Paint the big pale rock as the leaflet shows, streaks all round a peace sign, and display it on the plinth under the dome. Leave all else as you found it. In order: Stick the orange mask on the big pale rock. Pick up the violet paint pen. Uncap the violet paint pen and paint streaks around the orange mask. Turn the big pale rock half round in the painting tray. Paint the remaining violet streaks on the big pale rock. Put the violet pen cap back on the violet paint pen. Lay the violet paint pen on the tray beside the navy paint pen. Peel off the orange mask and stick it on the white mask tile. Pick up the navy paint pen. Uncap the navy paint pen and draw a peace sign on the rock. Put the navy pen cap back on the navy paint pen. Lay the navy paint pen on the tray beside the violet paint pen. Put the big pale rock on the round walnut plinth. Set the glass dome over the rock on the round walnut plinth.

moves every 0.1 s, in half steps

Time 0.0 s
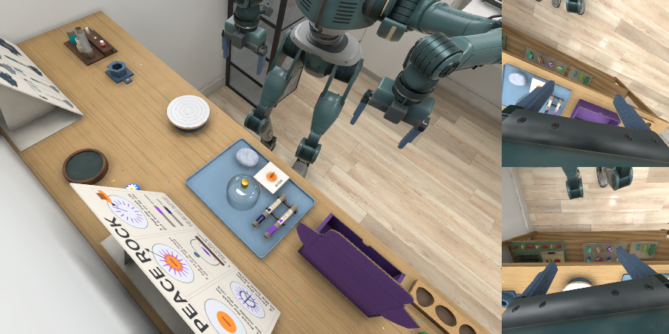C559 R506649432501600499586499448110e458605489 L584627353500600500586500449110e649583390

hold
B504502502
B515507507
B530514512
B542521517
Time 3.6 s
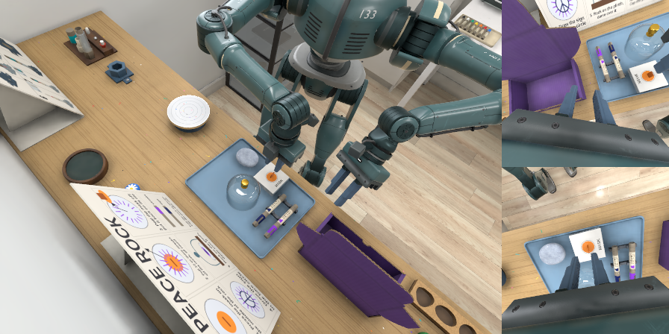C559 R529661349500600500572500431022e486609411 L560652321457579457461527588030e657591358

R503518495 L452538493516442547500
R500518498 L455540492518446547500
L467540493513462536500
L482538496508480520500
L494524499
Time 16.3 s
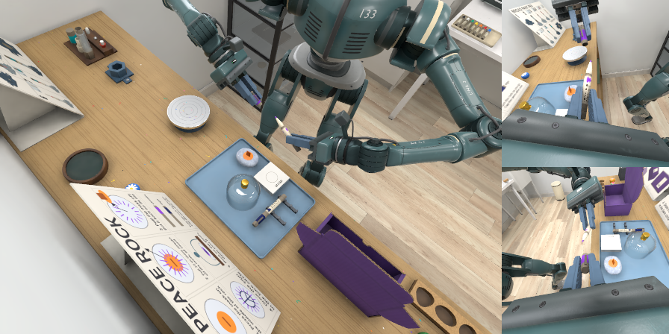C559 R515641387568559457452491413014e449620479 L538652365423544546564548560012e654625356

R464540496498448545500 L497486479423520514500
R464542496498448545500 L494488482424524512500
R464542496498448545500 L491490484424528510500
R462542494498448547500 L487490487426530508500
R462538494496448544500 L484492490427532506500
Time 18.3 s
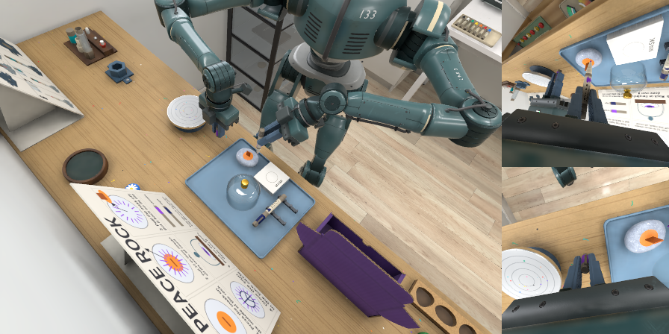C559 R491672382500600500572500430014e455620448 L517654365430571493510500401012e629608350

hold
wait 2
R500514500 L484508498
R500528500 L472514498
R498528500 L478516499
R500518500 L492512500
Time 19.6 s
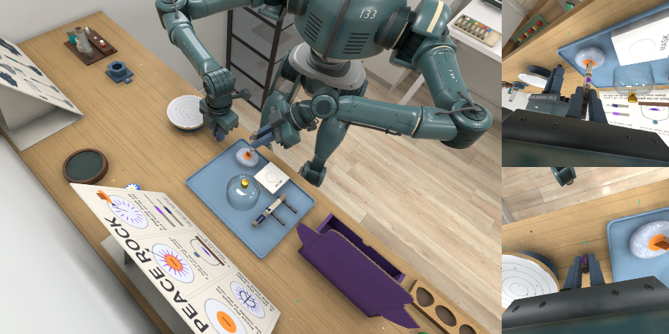C559 R491677382500600500572500430014e455622448 L513658364429570493510500401012e625610350

hold
R498504500
R498506500
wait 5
R498504500 L502504500
R498502500502500500514 L504500501
L504500501
L508502500
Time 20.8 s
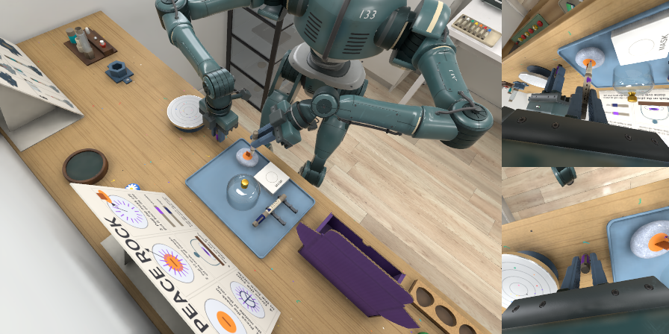C559 R491677382500600501572500431023e455622448 L514657365429570493510500401012e625610350

L516504500
L523504499
L516498502
R500496500 L502490500
R500476500 L485490495
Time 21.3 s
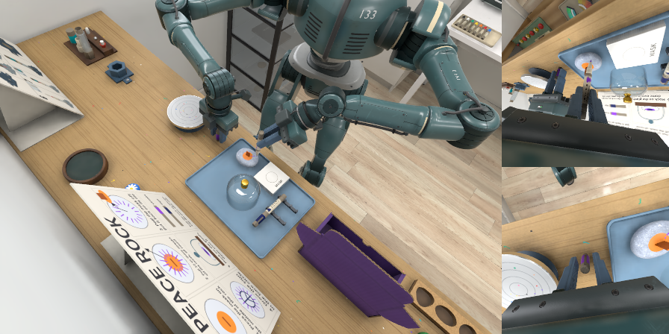C559 R491677382500600501572500431028e455622448 L517657365430571493510500401012e628609350

R500456500 L475498490
R501450504500504500500 L483504494
R502456511500510500500 L498508498
R505468526500520502500 L513508495
R508480539500530502500e488484528 L520504492
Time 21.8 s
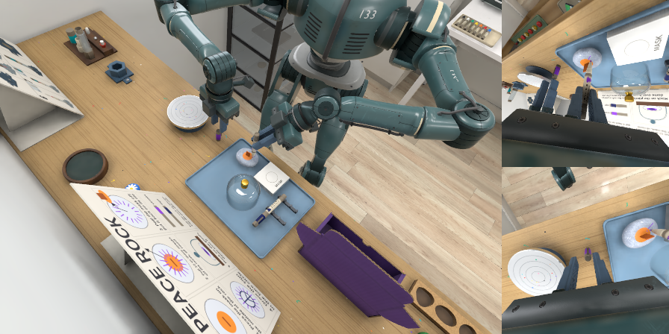C559 R491666385500600500566500425028e454618450 L515657363430571493510500401012e627610350

R508486545500534500500 L513498495
R508486545500534500500 L502492500
R508486545500534500500 L485492513
R508486545500534500500 L477498521
R506486544500536500500 L486504517
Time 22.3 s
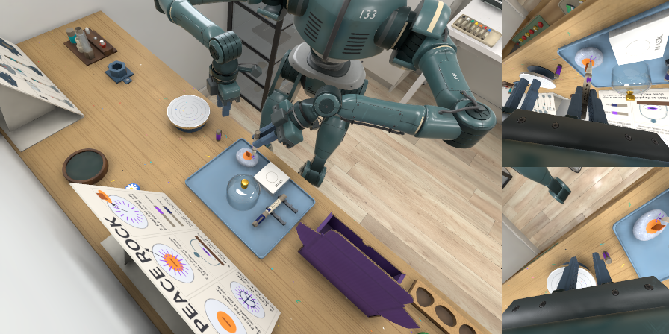C559 R494662397500600500539500408028e451615458 L514656365430571493510500401012e625609350

R507486543500536500500 L500508508
R508484545500534498500 L515508507
R508486545500534500500 L521504509
R508486545500534500500 L515498507
R507486541500534500540 L502492500
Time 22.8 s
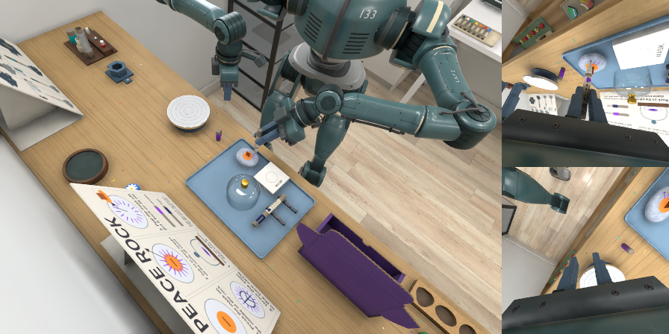C559 R496658409500600499507499400028e449614468 L517657367430571493510500401012e628610350

R505492526502536500540 L482490496
R502498509502536500540 L472496496
R500500500500534500539 L482506498
R500500498500534500500 L499510504
R500500500500534500500 L512508511
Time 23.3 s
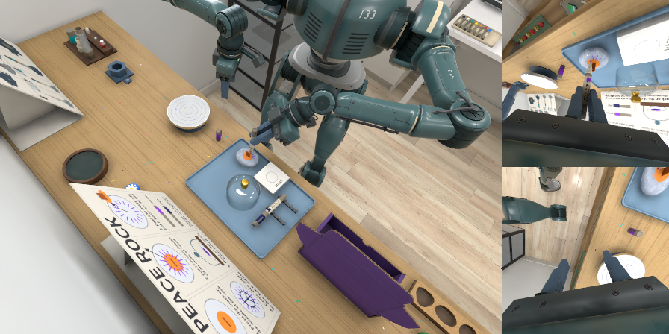C559 R496657412500600500473500404068e449613470 L513657367430571493510500401012e624610350

R500500500500534500500 L517504516
R500500500500534500500 L510498510
R500500500500534500500 L500490502
R500500500500536500500e500492500 L485490493
R500500500500536500500 L476498488
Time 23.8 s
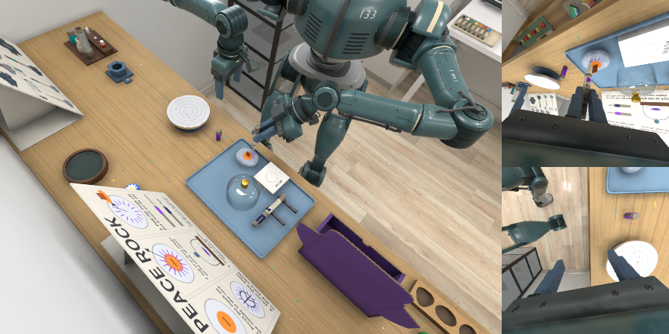C559 R496657413500600500443500418080e449613470 L514656368430571493510500401012e625609350

R500500500500534500500 L483506492
R500500500500534500500 L496508501
R500500500500534500500 L507508514
R500500500500534500500 L510506521
R500500500498534500500 L505498513
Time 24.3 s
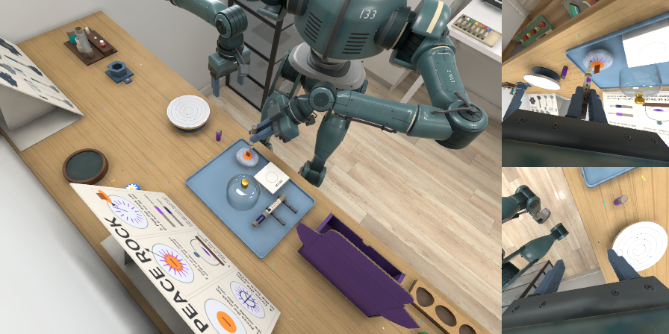C559 R496657413500600500420500440080e449612470 L513658370429570493510500401012e623611351

R500500500498534502500 L500490502
R500500500500534502500 L490492488
R500500498500534500500 L484496480
R498500498500536500500 L489504487
R500500500500536500500 L496508501
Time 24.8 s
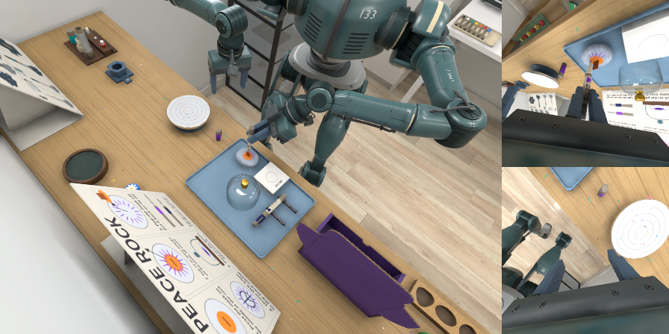C559 R496657412500600500405500470080e449613470 L511657367430571493510500401012e622610351

R500500500500534500500 L501510515
R500502500500534500500 L501504523
R500502500500534500500 L498498516
R500500500500534500500e500494500 L498490502
R500500500500534500500 L495492485
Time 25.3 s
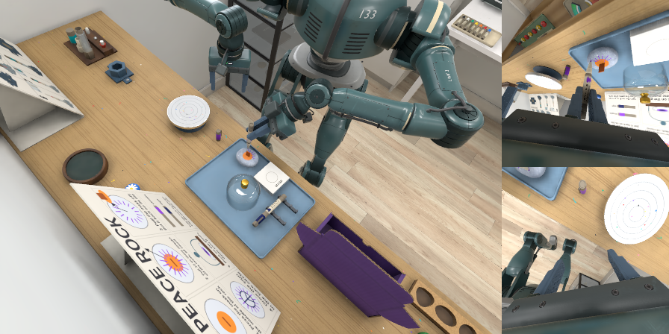C559 R496657412500600500400500503080e449612470 L511657371430571493510500401012e621610351

R500500500500534500500 L494498474
R500500500500534500500 L496506483
R500500500500534500500 L496508499
R500500500500536500500 L493508513
R500500500500536500500 L491506521
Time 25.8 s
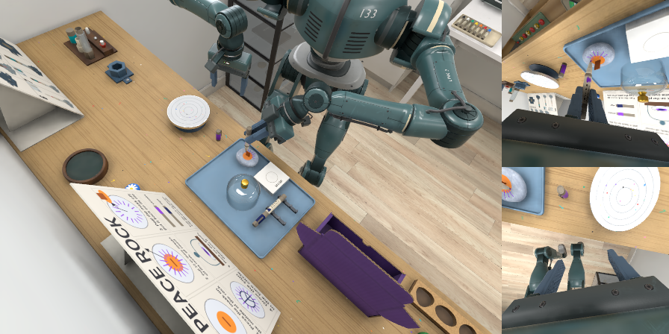C559 R496657412500600500405500532080e449612470 L509657368430571493510500401012e620610351

R500500500500534500500 L495498515
R500500500500532502500 L500490502
R500500500500520502500 L501492486
R500500500500506500500 L499496475
L500504484
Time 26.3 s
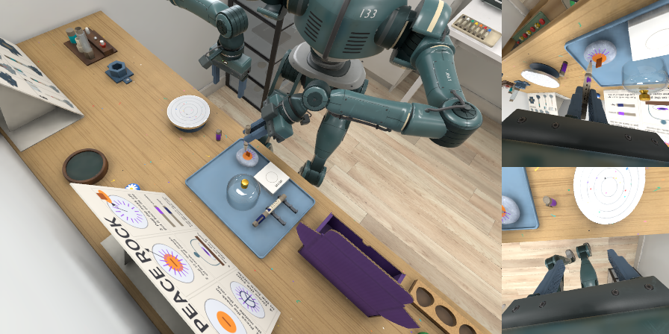C559 R496657412500600500417500555080e449612470 L509656367430571493510500401012e619610351

L498508498
L490508508
L484504515
L489494512
L497486505
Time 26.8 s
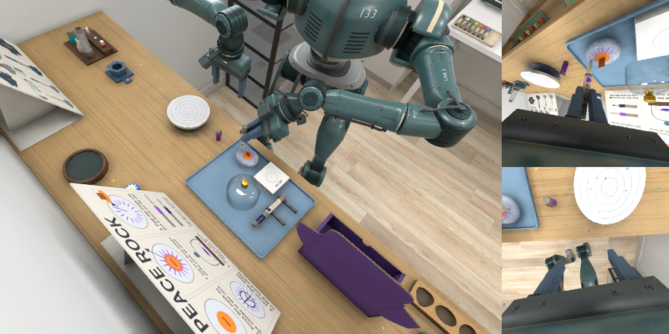C559 R496657412500600500417500555080e449612470 L507657369430571493510500401012e617610351

L500486500
hold
hold
hold
L516480500500498500500e515478499
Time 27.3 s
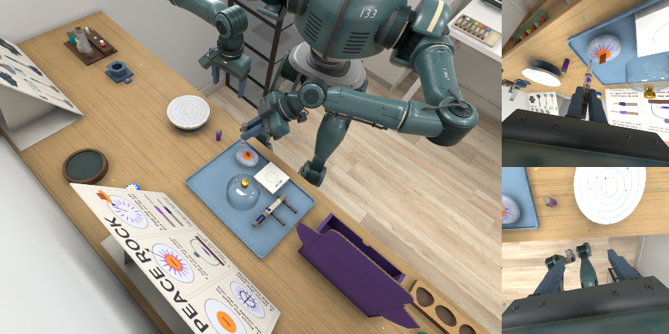C559 R496657412500600500416500555080e449612470 L507655369430571493510500401012e617609351

Re500494502 L540462497500496500500e540472497
L576464482500490500500e575476496
R504500491 L602476463500486500500
R516502446 L615482454500484500500
R531506398 L617484452500484500500
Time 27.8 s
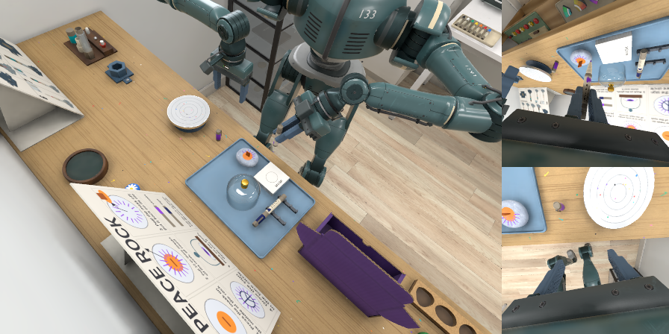C559 R499657405500600500417500555080e449612465 L531647361431570484522500402012e639604351

R540508376 L615486452500484500500
R542508374 L608488457500484498500
R541514382 L567492474500490498500
R539520392 L523498491
R534530403 L500500498
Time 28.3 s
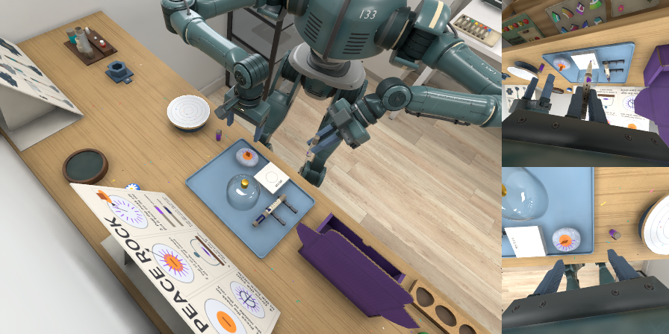C559 R509661373500600501417500555080e462613434 L549645353433571478531500405012e661604358

R533536417
R521524451
R508508483
hold
hold
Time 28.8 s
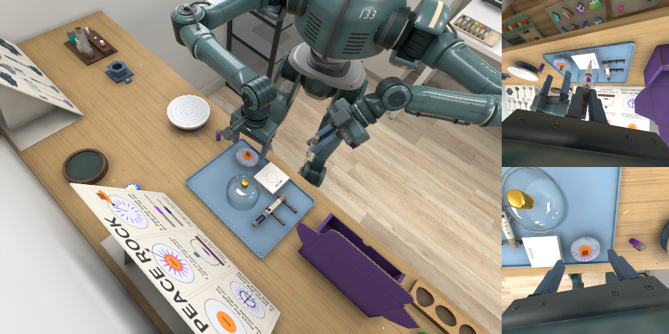C559 R513665364500600500416500555080e469615425 L549644354433571478530500405012e661604358

hold
R500536500500496500500
R500570500500494500500
R500564500
R500536500e500508502
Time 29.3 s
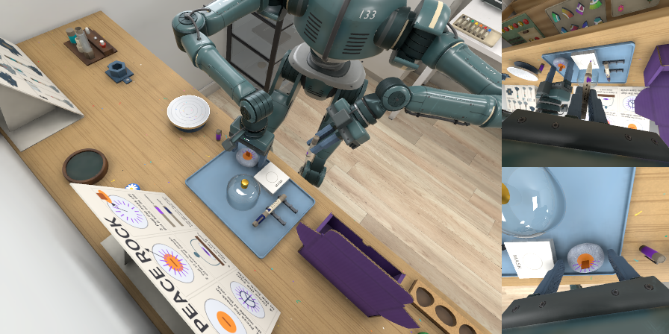C559 R513676364500600500415500553080e469620425 L549645353433571478530500405012e661604358

R500516500
R500504500
hold
R500500500500500500474
hold
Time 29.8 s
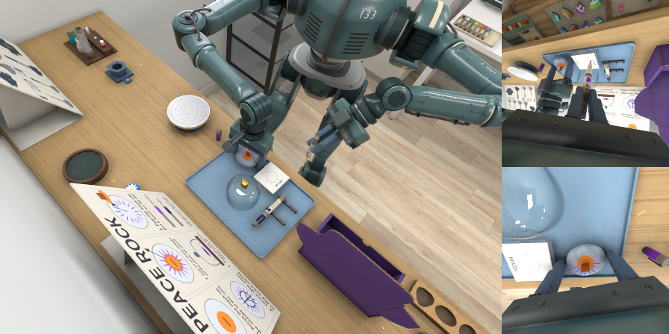C559 R513678364500600500415500553073e469620425 L549645353433571478530500405012e661604358

hold
hold
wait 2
R500488500
R500476500500498500500
R500468500500488500500
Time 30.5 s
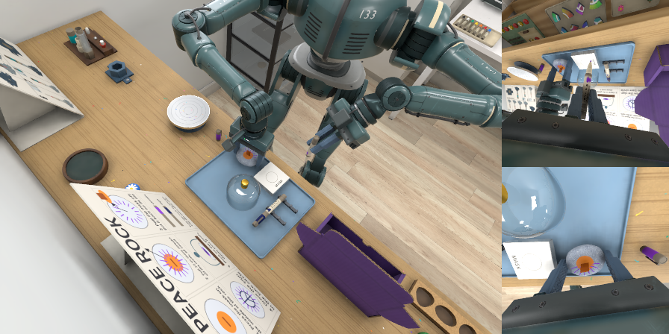C559 R513676364500600500415500553067e469619425 L549645353433571478530500405012e661604358

R500470500500476500500
R500480498500454500500
R500492500500434500500
R500498500500426500500
R500498500500428498500
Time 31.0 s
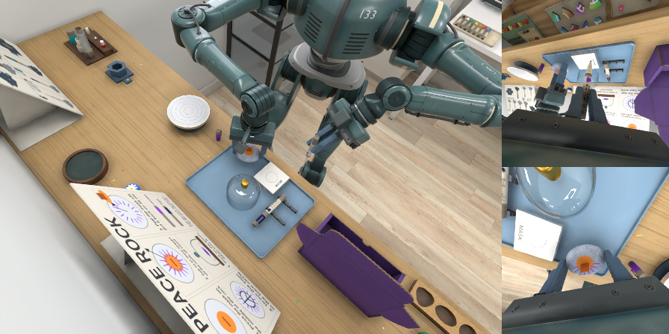C559 R513671364500600500401500515067e469617425 L549645353433571478530500405012e661604358

R500498500500426498500
R500498500500426500500
R502500500500426500500
R502500500500426500500
R500500500500426500500
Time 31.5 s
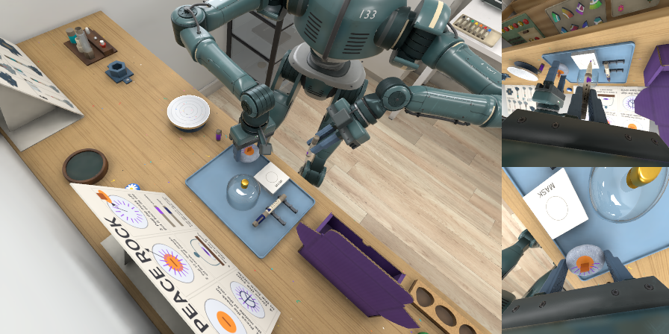C559 R513671364500600500415500448067e469617425 L549645353433571478530500405012e661604358

R500498500500424500500
R500498500502424498500
R500500500502426498500
R500500500500426500500
R500498500500424500500
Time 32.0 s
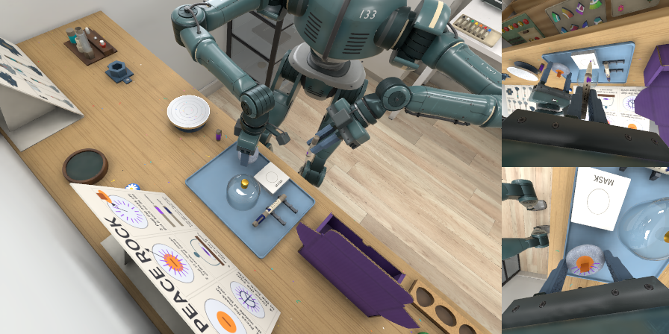C559 R513671364500600500469500405067e469616425 L549645353433571478530500405012e661604358

R500498500500426500500
R500500500500426498500
R500500500500426498500
R500500500500426500500
R500498500500426500500
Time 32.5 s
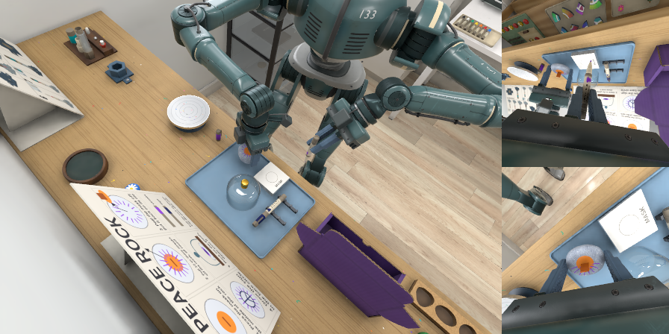C559 R513671364501600500538500408067e469616425 L549645353433571478530500405012e661604358

R500500500502430500500
R500508500502456500500
R500518500500484500500
R500524502
R500522502
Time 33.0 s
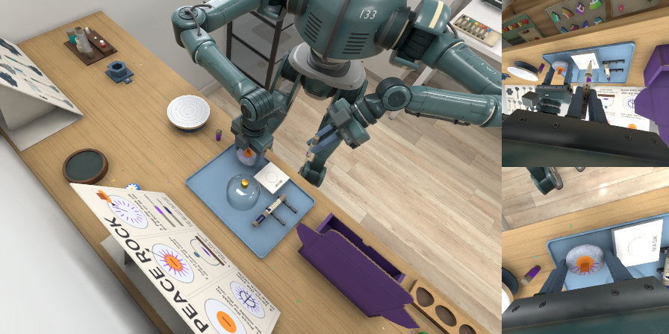C559 R513674364500600500572500430067e469617425 L549645353433571478530500405012e661604358

R500518500
R500514500
R500508500
hold
hold
hold
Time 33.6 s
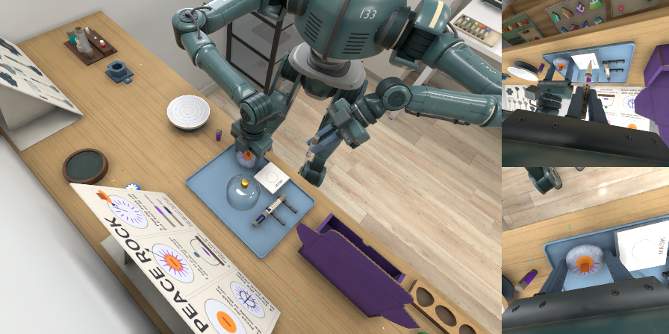C559 R513678364500600500572500430067e469619425 L549645354433571478530500405012e661604358

R500502500500500500511
hold
hold
hold
R500494500500500500460
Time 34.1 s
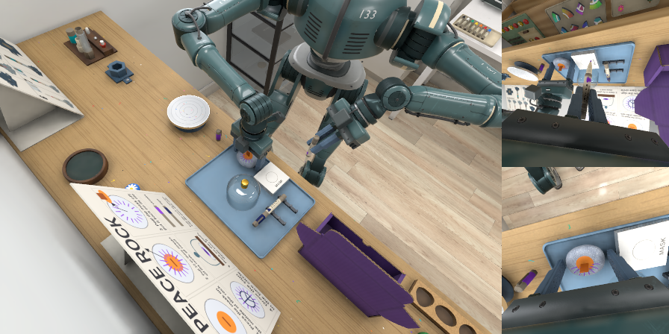C559 R513678364500600500572500430078e469619425 L549645353433571478530500405012e661604358

R500468500500500500460
R495442503500500500460 L493502503
R475428519500500500462 L454506514500508500500
R453430537 L410512525500516500500e413496468
R439460546 L389516530500520500500e390494469
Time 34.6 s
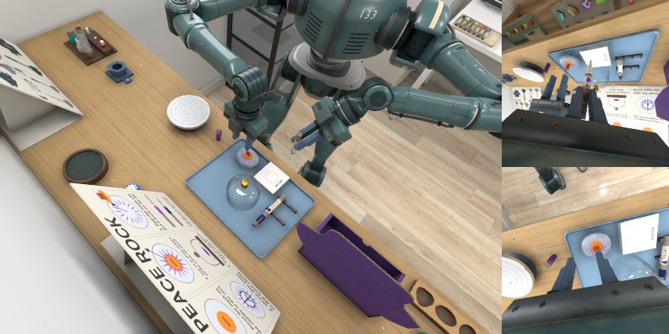C559 R506662369500600499572499430034e465612430 L536647357432571484523500403012e651604354

R436494549 L393516531500520500500
R430516556 L406518528500518502500
R427526560 L421522523500514502500
R452520539 L452530514500508500500
R485508513 L483534504
